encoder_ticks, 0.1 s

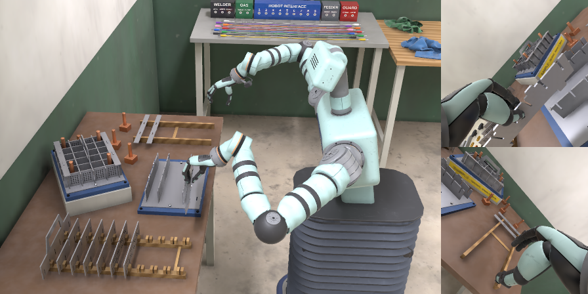R joints 55 101 -28 128 92 -75 76, 496 -320 168, 14 0 -99, 99 0 14, 52, tips 13 7 105, 18 72 105, 3 72 105. L joints 64 63 -34 129 72 -110 102, 547 196 149, 32 1 -95, -95 -4 -32, 0, tips 13 -34 104, 18 -44 105, 3 -44 105. Torso joints 178. Base. Camera 353 1553 1105, 6 -85 -52, -100 -8 0
2670,3195,1729,3501,3100,1198,2917,52,13,7,105,18,72,105,3,72,105,2781,2768,1659,3511,2872,796,3209,0,13,-34,104,18,-44,105,3,-44,105,178,0,0,2048

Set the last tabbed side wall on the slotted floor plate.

2669,3197,1729,3501,3100,1201,2916,52,13,7,105,18,72,105,3,72,105,2835,2674,1584,3535,2838,683,3324,0,15,-47,99,17,-37,101,4,-38,103,178,0,0,2048
